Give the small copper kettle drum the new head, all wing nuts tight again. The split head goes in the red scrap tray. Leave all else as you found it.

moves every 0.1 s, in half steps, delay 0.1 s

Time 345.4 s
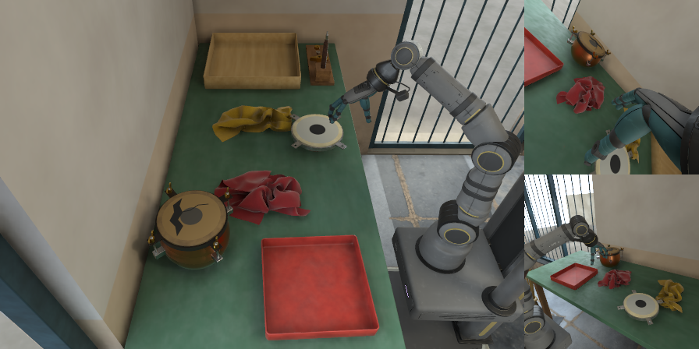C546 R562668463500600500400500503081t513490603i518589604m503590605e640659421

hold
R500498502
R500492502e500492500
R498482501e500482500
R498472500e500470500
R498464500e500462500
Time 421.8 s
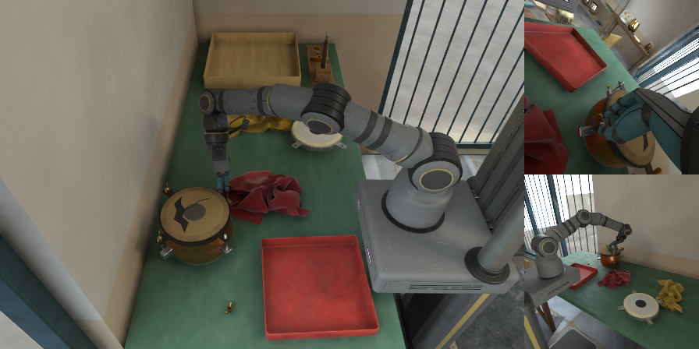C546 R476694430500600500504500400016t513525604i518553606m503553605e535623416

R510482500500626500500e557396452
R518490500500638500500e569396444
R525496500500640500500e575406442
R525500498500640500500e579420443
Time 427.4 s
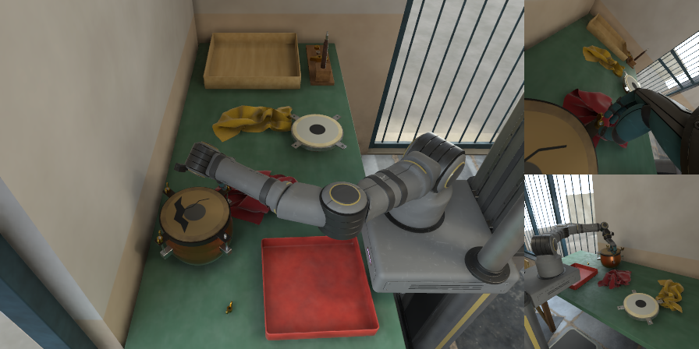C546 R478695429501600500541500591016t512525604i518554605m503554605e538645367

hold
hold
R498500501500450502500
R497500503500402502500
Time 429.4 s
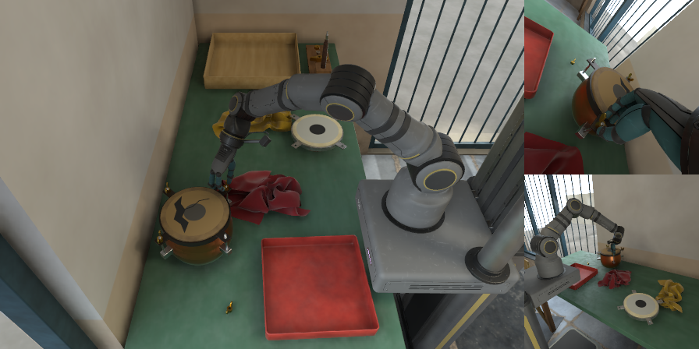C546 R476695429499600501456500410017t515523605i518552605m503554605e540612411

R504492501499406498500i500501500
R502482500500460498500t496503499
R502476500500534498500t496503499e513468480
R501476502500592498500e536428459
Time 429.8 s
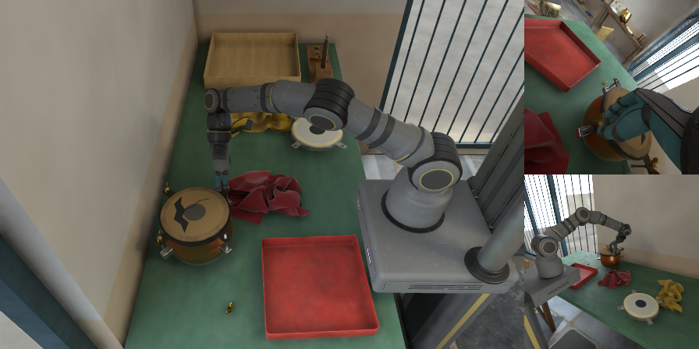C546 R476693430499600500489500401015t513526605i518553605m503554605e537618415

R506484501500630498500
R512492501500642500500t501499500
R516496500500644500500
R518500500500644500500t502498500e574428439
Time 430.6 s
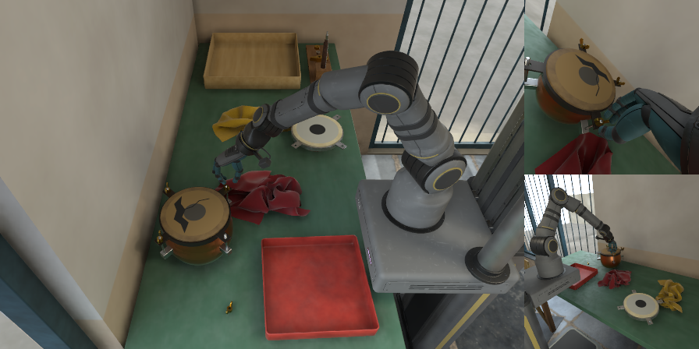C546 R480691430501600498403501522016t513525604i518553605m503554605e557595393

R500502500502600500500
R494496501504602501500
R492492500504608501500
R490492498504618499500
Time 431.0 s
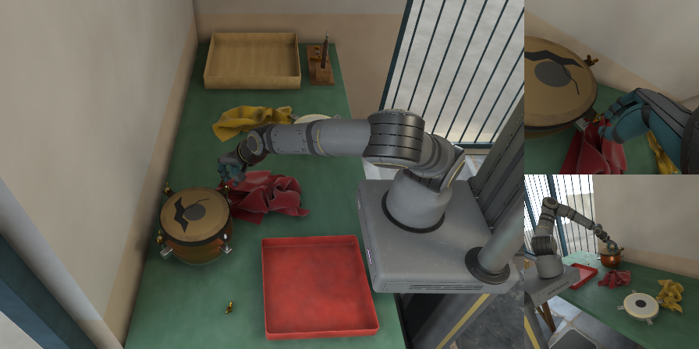C546 R480691430500600498435502576016t513525604i518553605m503554605e553614364

R488496497505628497500
R487500501503638497500e440648502
R487502503503644497500
R491512504502620499500
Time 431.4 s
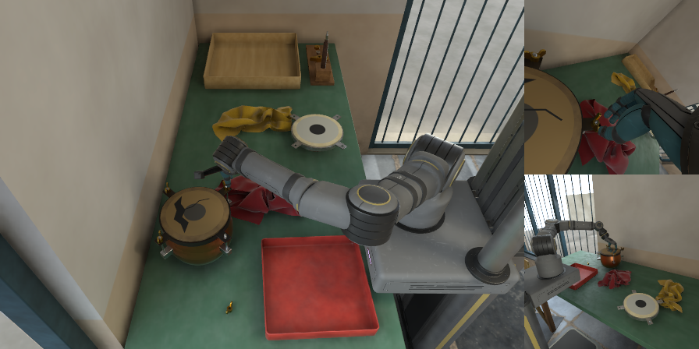C546 R478691429499600499510501599016t513525604i518553605m503554605e544640360

R497528503502572499500
R500534502500502498500
R500524502498432500500e535492455
R500510502498384500500e556462435
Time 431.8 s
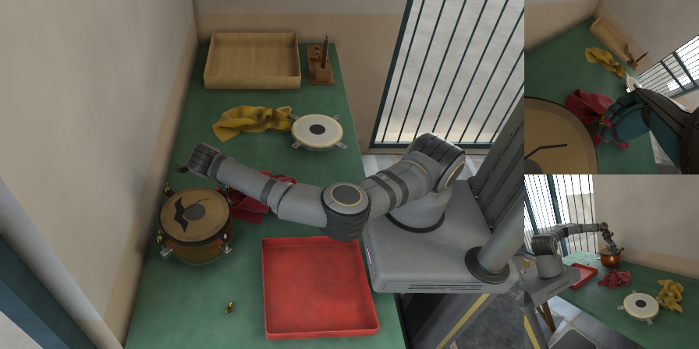C546 R477695429500600500527500596016t513525604i518553605m503554605e541644364

R501500504500360500500
R501498504502362500500
R499498504502376500500i500499500
R499502504502390500500
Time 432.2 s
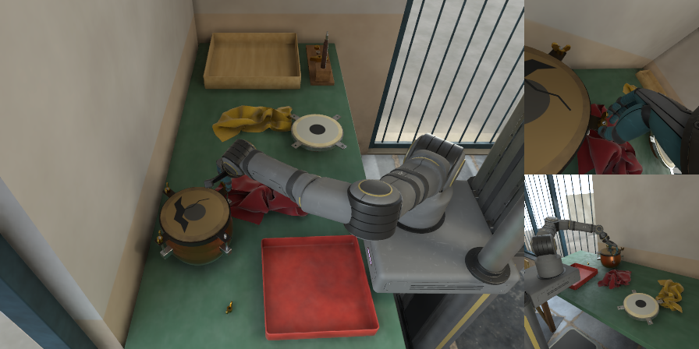C546 R477696430501600499448501585016t513525604i518554605m503554605e549625360

R499504504500400500500
R500502502500404500500t499500500
R498494501501408502500i500498500e524398678
R496488501501398502500
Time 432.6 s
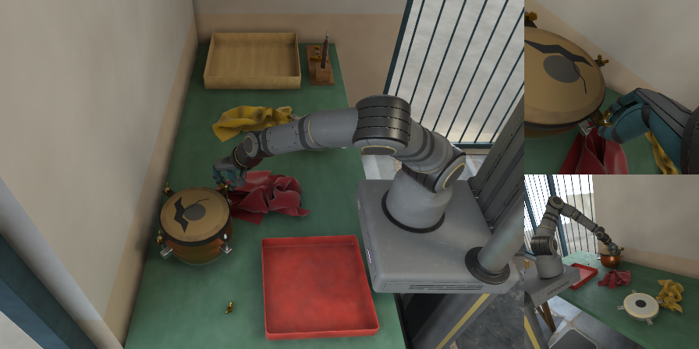C546 R478697430501600499409501542017t513525604i518555606m503554605e552600388

R494490501500380502500
R494494501500364502500t499501500
R494498499500356502500i500497499
R498500500498354500500
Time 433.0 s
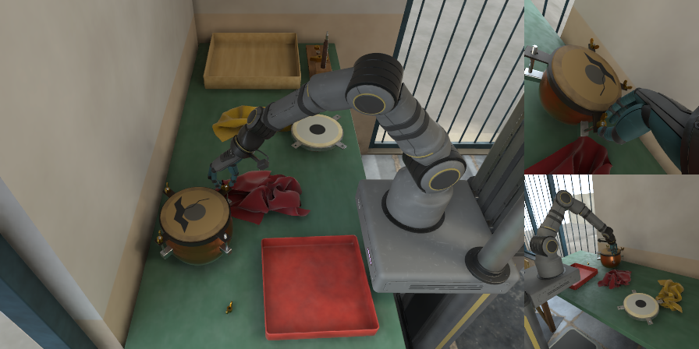C546 R476695430500600501402500478018t513523605i518554606m503554605e551599401

R500502500499354498500e437576557
R502502500499354498500t498504499i500501500
R502504499500354498500
R504504499499380498500t497505499
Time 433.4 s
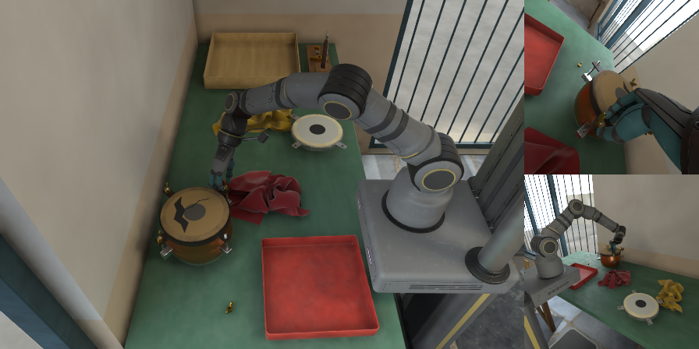C546 R476695430498600500465500406017t514523605i518553605m503554605e539614414

R504504499501428496500
Rt496504499
hold
R502502499
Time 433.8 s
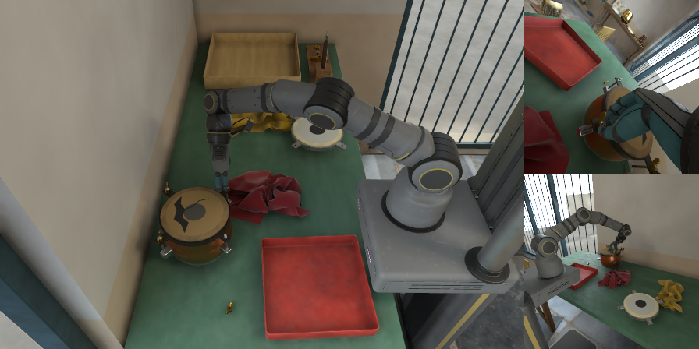C546 R476695430499600500496500400015t513526605i518553605m503554605e536620417

hold
Rt497502499
hold
R502498499
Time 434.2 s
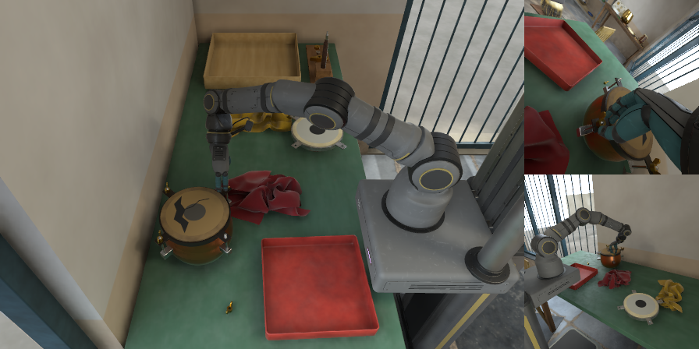C546 R476695430499600500496500400015t513526604i518553605m503554605e536620417

R502488499501498496500t497502499
R502480499501524496500
R502476500501570496500e528442470
R506482499500614498500e548412452
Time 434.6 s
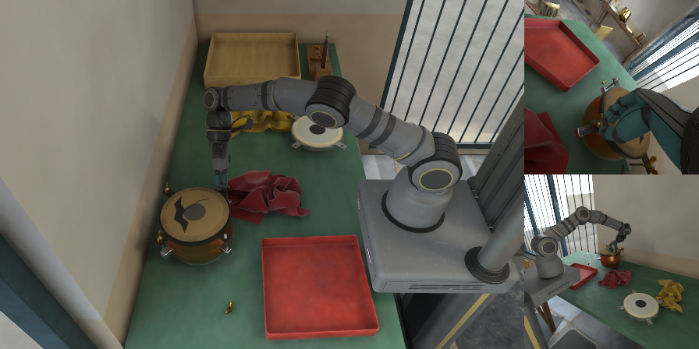C546 R476693430499600500488500401015t511526604i518553605m503554605e537619416

R514490501500638498500t501500500e563402443
R520496501500644500500t502498501e573406441
R523500499500644500500e577418442
R523500499500642498500e573436441
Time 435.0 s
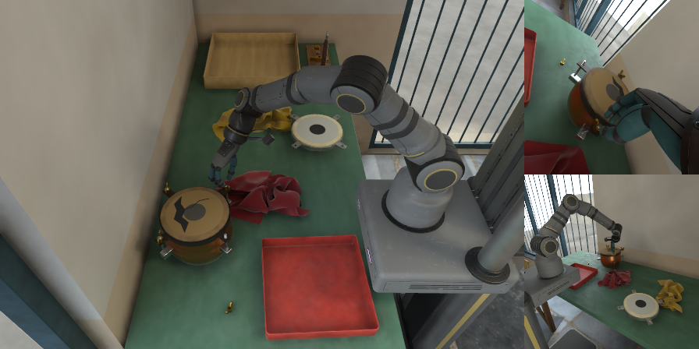C546 R478691429500600500419500441015t511526604i518553605m503554605e546603407

R519502498500642498500t501500500
R514502501500634498500t501500500
R508504500502620499500
R502504500502604499500
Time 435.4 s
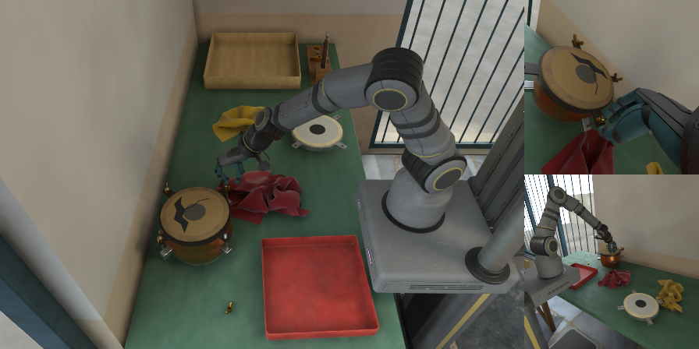C546 R482691429501600498405502530016t512525604i518553605m503554605e558594393

R496500499504598499500
R492494500504602499500
R490490500506608499500e471690335
R488492499506620499500e465690397
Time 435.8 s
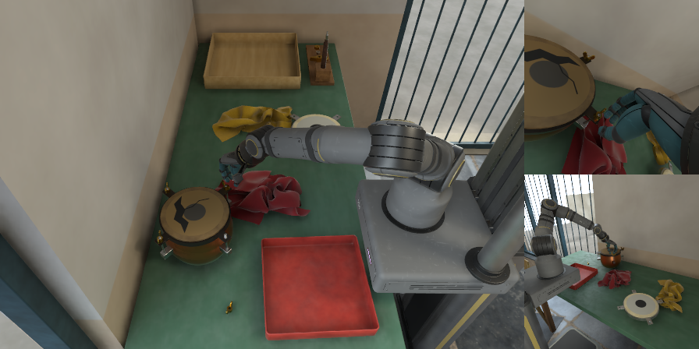C546 R481691429501600498434502575016t513525604i518553605m503554605e554608369

R485498501504632499500e449666465
R483500502502640499500e430628527
R485504505502638499500
R491518504503600497500
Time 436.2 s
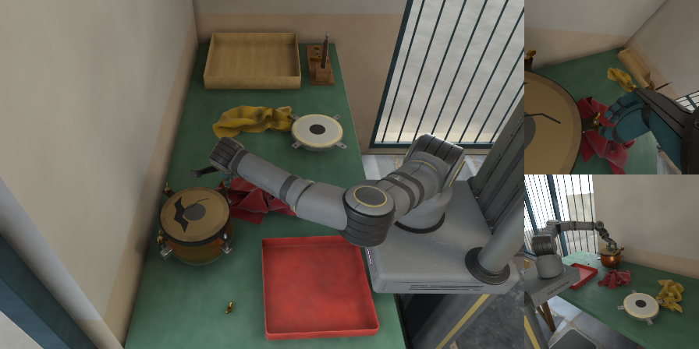C546 R478691429499600499518501598016t513525604i518553605m503554605e543641362

R497534503502548499500
R500532502500472498500
R500518502498410500500e546480443
R500504502498370500500
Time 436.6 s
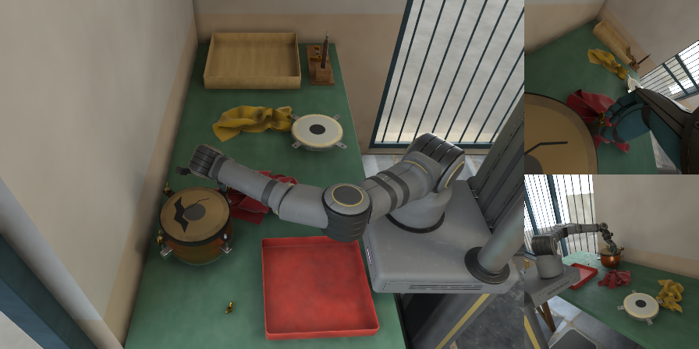C546 R477696429501600500519500598016t513525604i518553605m503554605e542643362

R501498504500360502500
R501498504501366502500
R499500504502380500500
R499502504500390500500e518330625
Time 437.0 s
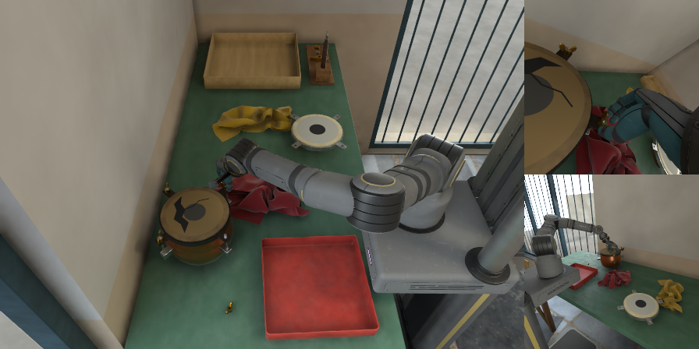C546 R478696430500600499442501581016t513525605i517554605m503554605e550621362

R499502504500398500500
R498498501500404500500i501499500
R496492501501402502500
R494490499501386502500i501498500
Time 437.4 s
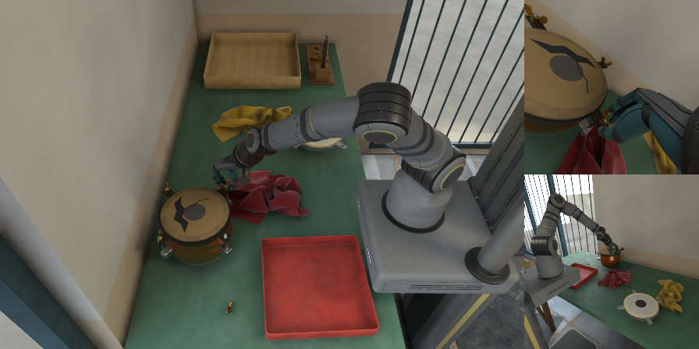C546 R478697430502600500406502534017t513525605i518555606m503554605e553599392

R494492499500368502500t499500500
R494494499500358502500
R496498499498354500500i500497499e443554557
R500500498498354500500t499501500
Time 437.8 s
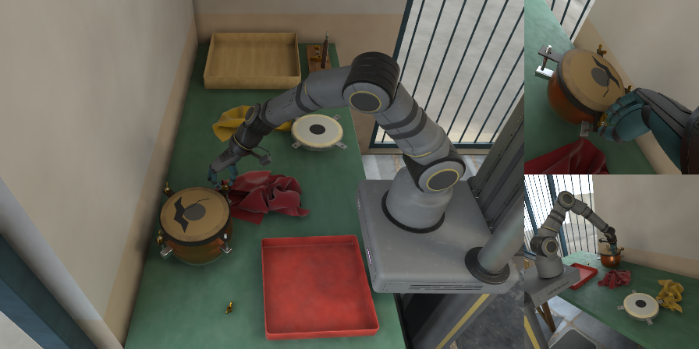C546 R476695430500600501411500455018t513523605i518553606m503554605e548602406

R502502499499354498500
R502504499499356498500t498503499i499499500
R502502500499366498500
R502492500499410498500t498504499i499500500
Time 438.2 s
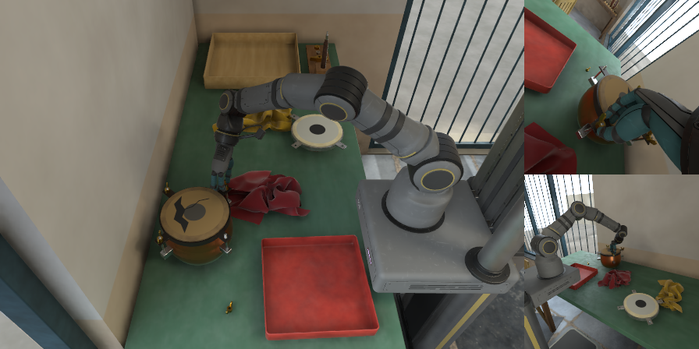C546 R476695429499600500477500403017t514524605i518552605m503554605e538616415

R502482500500466498500i500501500
R502476500502540499500t497503499e516462477
R504478501502598499500
R508486500500632498500
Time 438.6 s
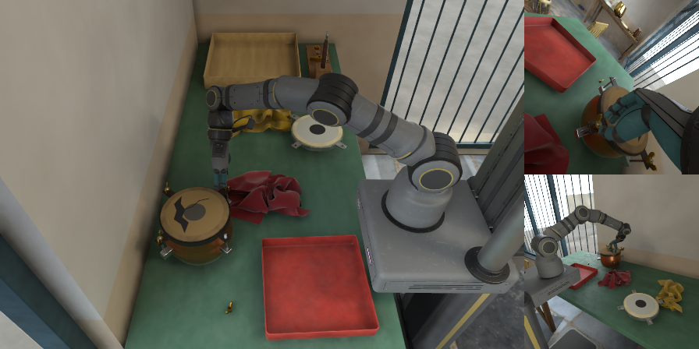C546 R476691430500600500470500404014t512527604i518553605m503554605e539614414

R514492501500642498500t501499500
R518498500500642498500e573418441
R518500500500644500500t501498501e572432439
R516502500500644500500e564448437
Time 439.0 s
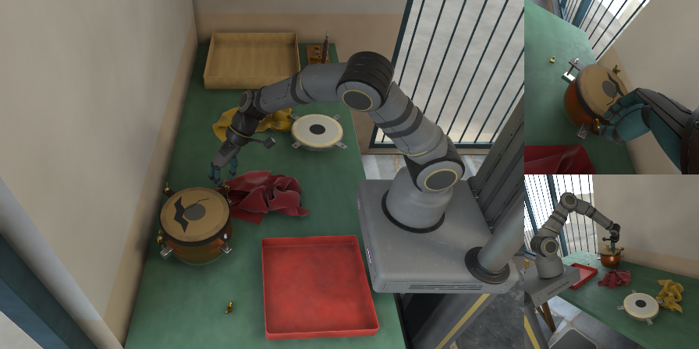C546 R478690430500600500412500452015t512526604i518553605m503554605e549601407

R514502501502640499500e548468429
R510504500503626497500e521498404
R504504501502612499500e492540358
R498502500502602500500
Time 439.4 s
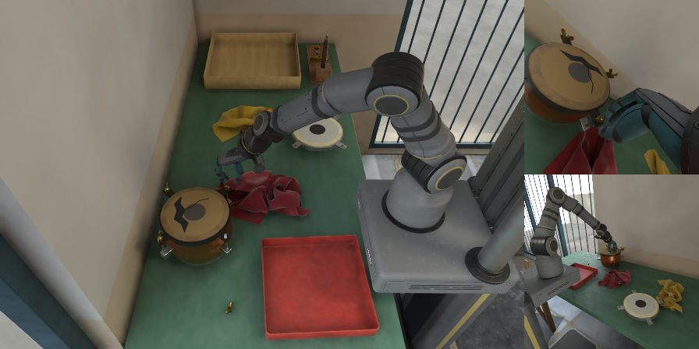C546 R481692430502600498408502540016t512525605i518553605m503554605e557596389

R492494500504604501500
R490490498506610501500
R488490497506620499500
R488496497505632497500
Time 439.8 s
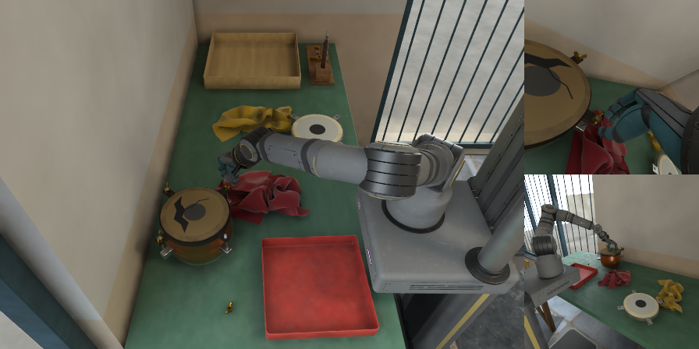C546 R480691430500600498445502583016t512525605i518553605m503554605e553614364

R487500501503640497500
R489502504503642497500e421594564
R493514504503610497500e437566567
R497532503503562497500e463544545
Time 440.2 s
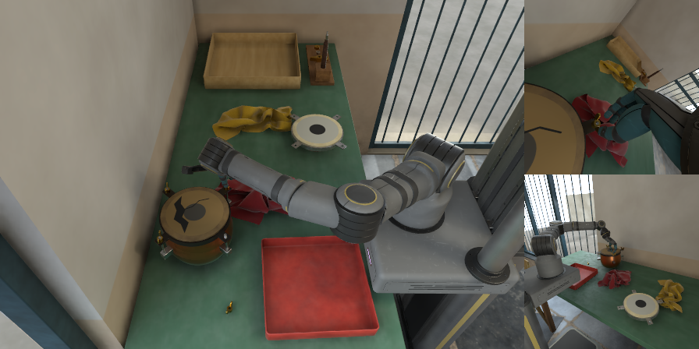C546 R478691429500600500532500595016t512525605i518553605m503554605e540642365

R500534500
hold
R500506500
hold
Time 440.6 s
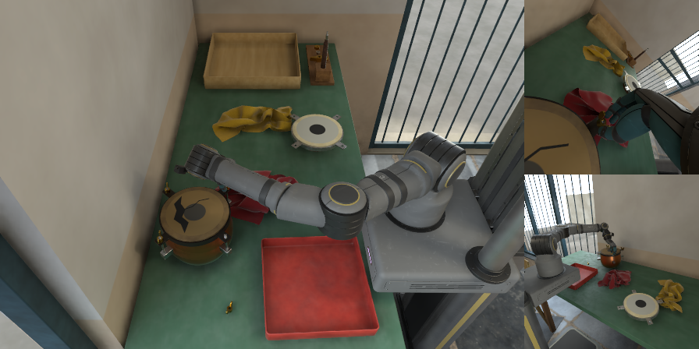C546 R478695429501600500541500591016t512525605i518553605m503554605e538645367

hold
R499500504500450502500
R499500506498402501500
R501498504500364502500
R501496504502360500500e556394470
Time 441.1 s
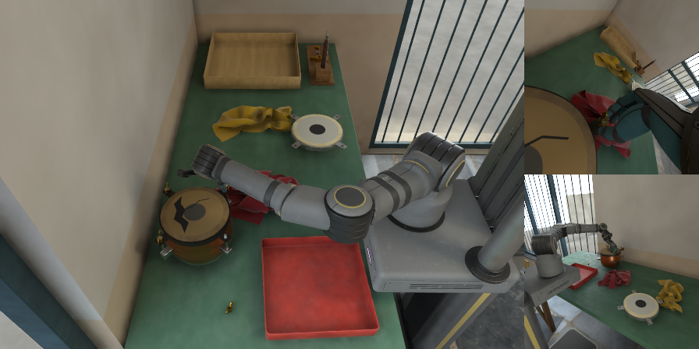C546 R477696430500600499517501599016t512525605i518554605m503554605e542642362

R499498504502368500500
R499502504502382500500e526340574
R501502504500392500500e518328634
R500502502500400500500
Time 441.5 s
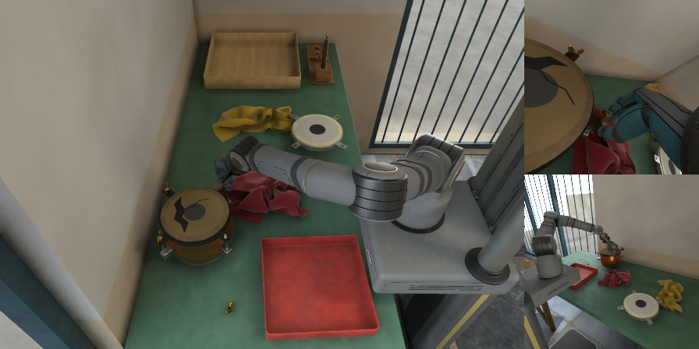C546 R477696430501600499434501575017t513525605i517554605m503554605e550613369

R498496501500404502500e525382691
R496492501501400502500t500501499
R494490501501384502500i501498500
R494492501501366502500
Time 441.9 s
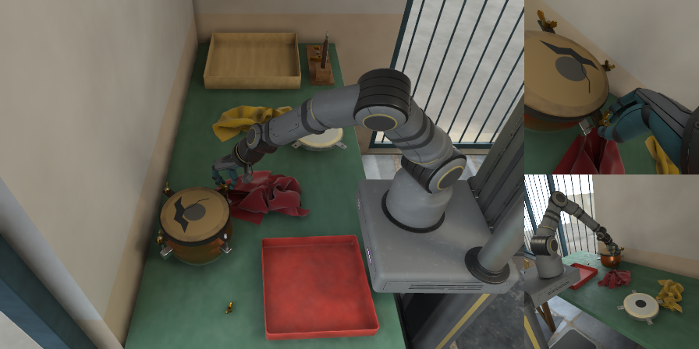C546 R477696430501600500403501525017t513525605i517555606m503554605e553597398

R494496499498356501500e458536566
R496500499498354501500t499501500
R499502498498354500500
R500502498499354498500t498503500
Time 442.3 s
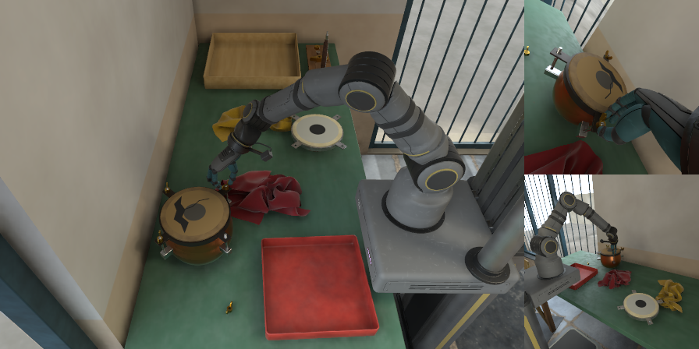C546 R476695430499600501418500443018t514523605i518553606m503554605e545605409

R502502499499354498500i499500500e438598547
R504500499499370496500t497504499
R504492499501414496500t497504499
R504482499501474496500t496504499
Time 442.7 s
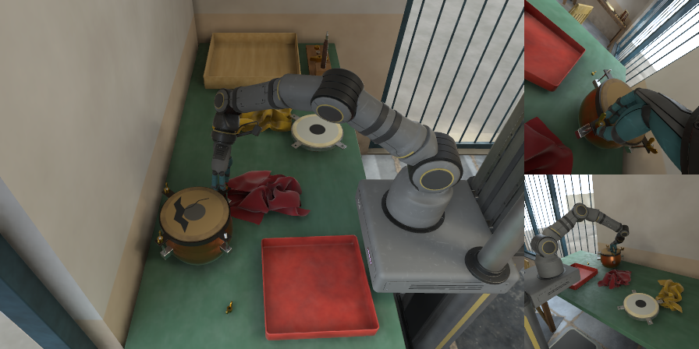C546 R476694430499600500479499402017t514524605i518553606m503554605e538617416

R504476499500546498500t496504499
R504480499500600498500
R510488500500632498500t499501500
R514494501499642498500t502498500e569408442
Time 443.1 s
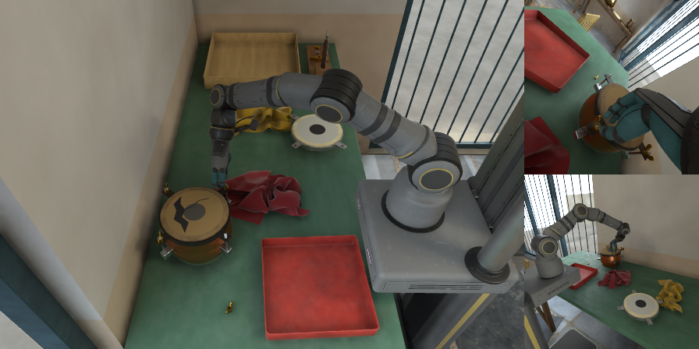C546 R476691430499600500458500409013t511527604i517553606m503554605e543608412

R518498500498644500500e572420439
R518500500500644500500
R516502502500642498500
R514502501501638496500
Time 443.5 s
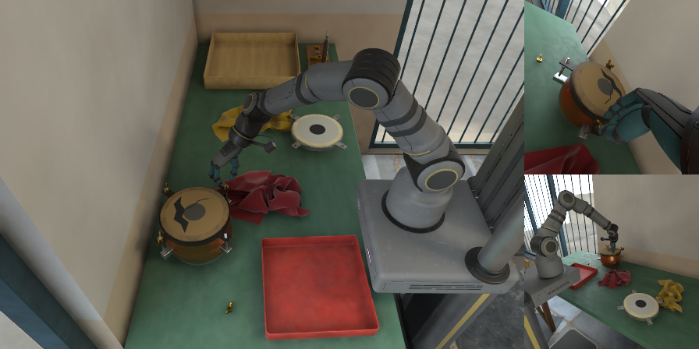C546 R479690429500600499403499475015t512525604i517553606m503554605e555595402

R508504502501624496500e516502399
R504504501502610499500e488544349
R498502500504604501500
R494494499506606501500
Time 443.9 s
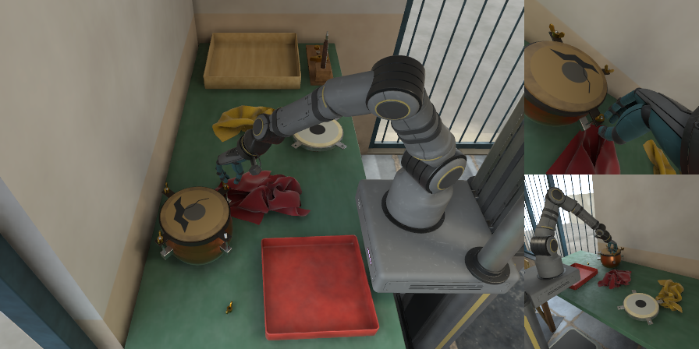C546 R481692430501600497412503548016t513525604i517553606m503554605e555600380

R490490498506610501500
R488490497504620499500
R488496499503632497500
R487500501503640497500
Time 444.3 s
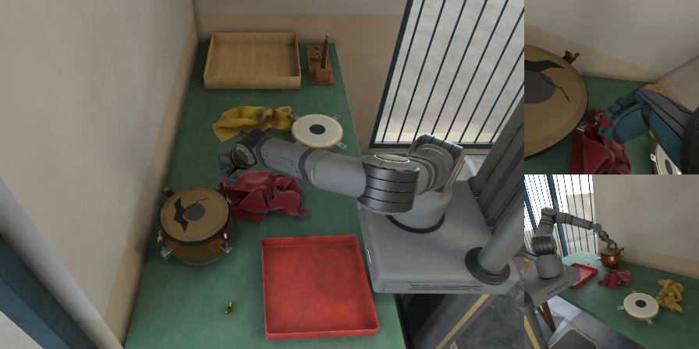C546 R479690429499600498463502593016t513525604i517553606m503554605e549630357

R487502503503642497500e423594564
R493516504503606497500
R497532503503554497500
R500534502500478498500
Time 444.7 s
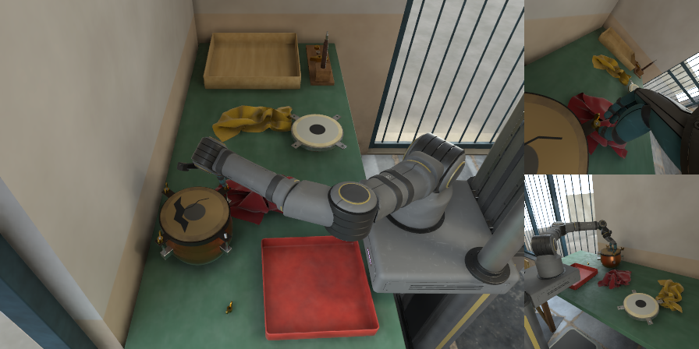C546 R477692429500600500537500593016t513525604i517553606m503554605e539643367

R500520502500416500500
R501504502498374501500e563442435
R501498504500358502500
R501498504502364500500
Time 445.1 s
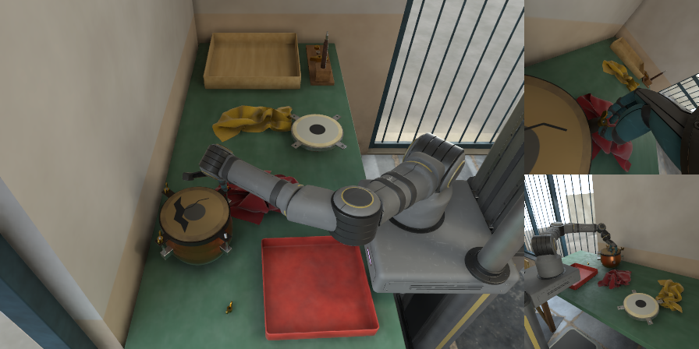C546 R477695430500600498490502599016t513525604i517554606m503554605e547635358

R499500504502378500500
R499502504502390500500i501499499
R500504502500398500500
R498498501500402500500e524374693
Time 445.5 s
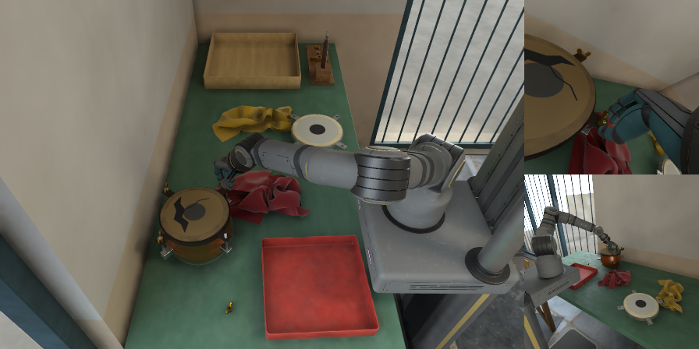C546 R477696430501600499425501566016t513525604i518554605m503554605e551606376

R496492499501402502500t500500501
R494490499501388502500e509468627
R493490496499372504500i500497500
R493494496500358502500
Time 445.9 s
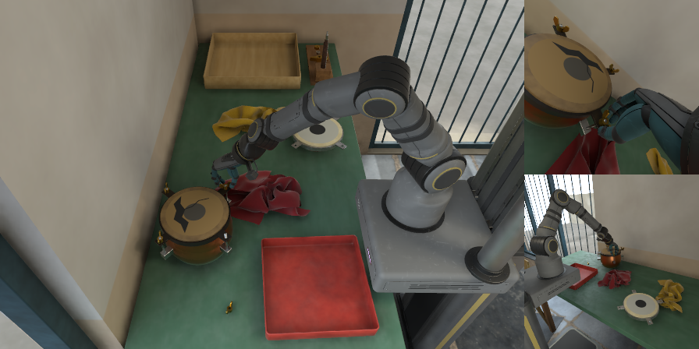C546 R477695431501600500400501510017t513525605i518555605m503554605e553597402

R497498497498354501500
R500502500500354500500t500500499
R502502499498356500500i500498499
R502502499500356498500t499501499e438594547
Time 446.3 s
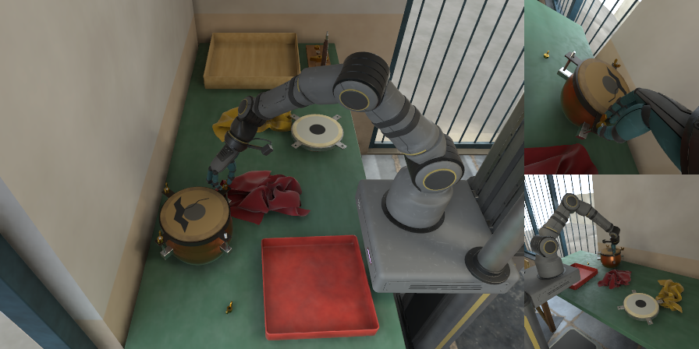C546 R476695430499600500430500429017t514524605i518553606m503554605e544607412

R502502500500364498500
R502502500500406498500t498502500
R502502500500452498500i500499500
hold
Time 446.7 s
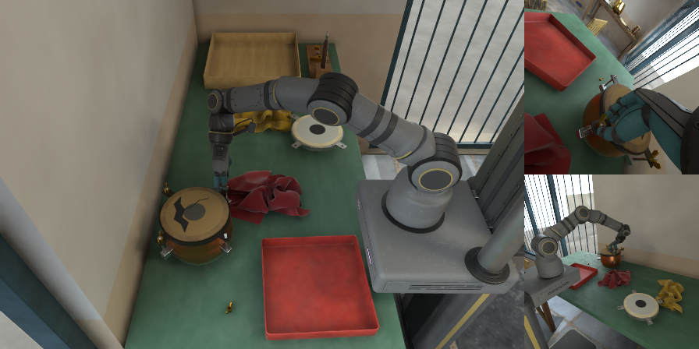C546 R476695430500600500494500400016t514524605i518553605m503554605e536620418

Rt498502499
Rt498502499i500499500
Ri501500500
Ri501500500
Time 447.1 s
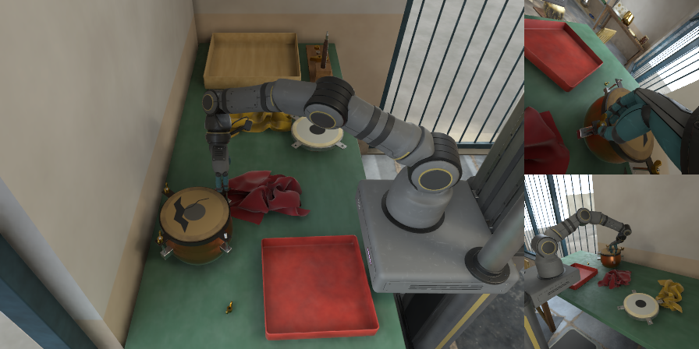C546 R476695430500600500497500400015t513525604i518553605m503554605e536621418

R500498500t498501500i500500499
R500490502i499500500
R498480501500510500500
R497474503500550500500
